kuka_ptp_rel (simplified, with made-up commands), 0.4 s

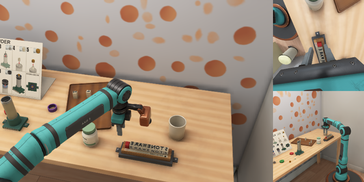R joints 68 -6 98 0 88 61, 263 -494 155, 0 0 -100, 78 -62 0, 36. Camera -550 -185 1118, 69 -33 -65, -44 -90 -1

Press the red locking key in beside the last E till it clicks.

END
